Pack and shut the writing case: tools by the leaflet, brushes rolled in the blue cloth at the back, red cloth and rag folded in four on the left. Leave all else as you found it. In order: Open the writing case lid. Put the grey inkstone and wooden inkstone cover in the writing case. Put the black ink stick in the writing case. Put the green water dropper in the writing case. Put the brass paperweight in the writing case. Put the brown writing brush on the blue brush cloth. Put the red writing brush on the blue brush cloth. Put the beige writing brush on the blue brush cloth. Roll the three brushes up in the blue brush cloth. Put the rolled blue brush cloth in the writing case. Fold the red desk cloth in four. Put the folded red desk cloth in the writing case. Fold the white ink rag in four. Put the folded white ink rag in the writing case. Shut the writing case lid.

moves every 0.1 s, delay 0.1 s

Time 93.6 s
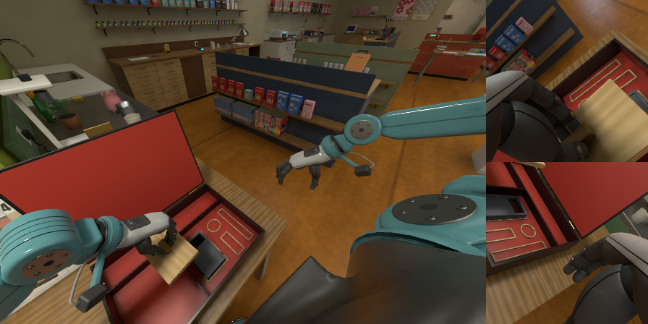C542 R541592335500600500404500526080t515499625i521594625m504594626e615512291 L451602294500600500442500418010t516467624i522442625m505442625e391576223 E465541

hold
hold
hold
hold
hold
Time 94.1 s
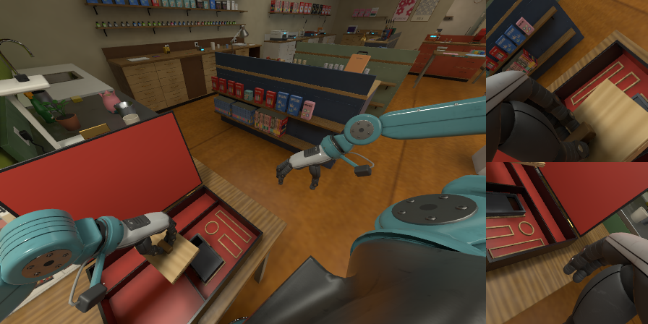C541 R542591335500600500404500526080t515499625i521594625m504594626e615512291 L451602294500600500442500418010t517467624i521442625m505442625e391576224 E465541

hold
hold
E504501
Lt501478492 E523507
E552516
E578524
